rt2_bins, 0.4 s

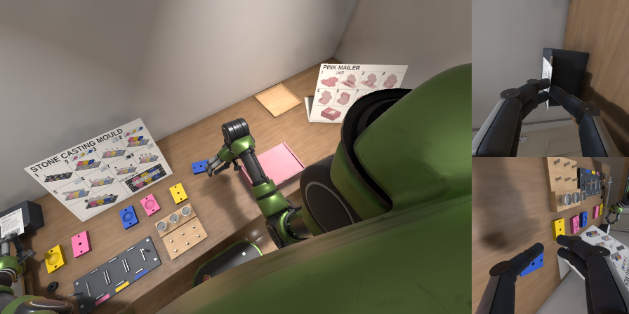R 447 -143 143, 3 69 -72, 3 72 69, 20, tips 0 -19 146, 12 18 147, -12 18 147. L 621 629 78, 98 3 -20, -20 -1 -98, 0, tips 0 5 145, 12 -8 146, -12 -8 146. Base. Camera 90 -33 901, 42 -26 -87, -52 -85 0

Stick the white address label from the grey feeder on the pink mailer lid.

0 128 128 128 128 128 128 215 128 128 128 128 128 128 128 128 128 115 128 136 128 128 128 255 128 128 128 128 129 127 128 129 128 128 128 128
